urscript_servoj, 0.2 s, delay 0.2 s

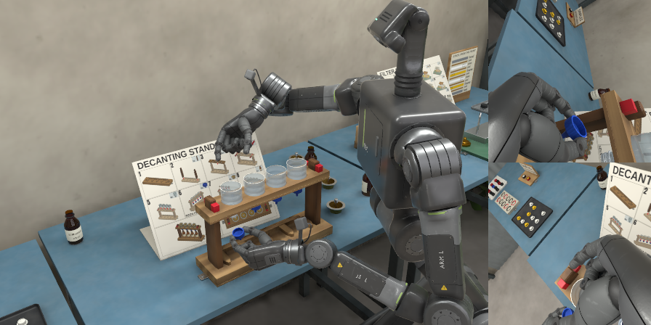R joints 70 42 -53 131 55 -80 133, 430 -31 352, 17 85 -50, 85 -38 -36, 47, tips 15 4 125, 15 89 126, 7 43 74, -10 40 66, -22 39 59. L joints -7 25 -27 124 -16 -26 136, 425 72 162, 53 -84 2, -82 -51 26, 15, tips 16 -25 124, 16 -65 125, 7 -45 63, -10 -43 56, -22 -42 51. Torso joints 337. Base. Camera 443 1126 910, -3 -89 -45, -100 6 -4
servoj([1.2222, 0.7270, -0.9324, 2.2865, 0.9532, -1.3993, 2.3243]) # right
rq_move(131) # right
set_thumb([0.015, 0.004, 0.125]) # right
set_index([0.015, 0.089, 0.126]) # right
set_middle([0.007, 0.043, 0.074]) # right
set_ring([-0.010, 0.040, 0.066]) # right
set_little([-0.022, 0.039, 0.059]) # right
servoj([-0.1306, 0.4286, -0.4693, 2.1645, -0.2762, -0.4599, 2.3759]) # left
rq_move(216) # left
set_thumb([0.016, -0.025, 0.124]) # left
set_index([0.016, -0.065, 0.125]) # left
set_middle([0.007, -0.045, 0.063]) # left
set_ring([-0.010, -0.043, 0.056]) # left
set_little([-0.022, -0.042, 0.051]) # left
set_torso([0.337])
set_base([0.000, 0.000, 0.0000])

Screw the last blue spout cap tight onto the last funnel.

servoj([1.4344, 0.5927, -1.0766, 2.1727, 1.0456, -1.6543, 2.2501]) # right
set_thumb([0.015, 0.005, 0.125]) # right
set_index([0.015, 0.090, 0.126]) # right
set_little([-0.021, 0.039, 0.060]) # right
servoj([-0.1329, 0.2043, -0.5507, 2.0841, -0.4285, -0.4936, 2.2959]) # left
rq_move(255) # left
set_thumb([0.018, -0.044, 0.119]) # left
set_index([0.018, -0.046, 0.119]) # left
set_base([0.000, 0.000, -0.0002])
